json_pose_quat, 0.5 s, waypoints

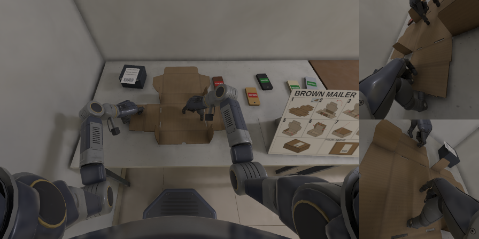R 519 -65 16, 1 0 -100, 40 91 0, 55, tips 15 -1 125, 15 94 126, 6 43 74, -10 40 66, -21 39 59. L 514 229 5, 19 1 -98, -59 80 -11, 29, tips 14 -16 107, 16 -77 108, 6 -44 74, -10 -41 66, -21 -39 60. Base. Head 0 59. Camera 98 2 683, 51 0 -86, 0 -100 0
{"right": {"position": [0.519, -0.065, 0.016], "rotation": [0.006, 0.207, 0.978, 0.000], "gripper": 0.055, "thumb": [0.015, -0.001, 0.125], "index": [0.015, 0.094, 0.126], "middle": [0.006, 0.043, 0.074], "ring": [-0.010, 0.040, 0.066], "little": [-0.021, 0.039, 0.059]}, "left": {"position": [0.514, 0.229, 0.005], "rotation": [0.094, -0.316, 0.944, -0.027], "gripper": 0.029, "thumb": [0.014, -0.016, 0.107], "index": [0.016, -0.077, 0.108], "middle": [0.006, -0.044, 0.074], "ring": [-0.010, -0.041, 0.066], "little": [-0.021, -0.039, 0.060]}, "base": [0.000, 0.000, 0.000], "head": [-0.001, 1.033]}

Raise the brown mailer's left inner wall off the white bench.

{"right": {"position": [0.513, -0.065, 0.002], "rotation": [0.000, 0.208, 0.978, 0.006], "gripper": 0.040, "thumb": [0.022, 0.004, 0.125], "index": [0.015, 0.091, 0.126], "ring": [-0.010, 0.039, 0.064]}, "left": {"position": [0.514, 0.219, 0.033], "rotation": [0.094, -0.323, 0.933, -0.128], "gripper": 0.027, "thumb": [0.018, -0.018, 0.106], "index": [0.016, -0.076, 0.108], "ring": [-0.010, -0.041, 0.065]}, "head": [0.000, 1.033]}
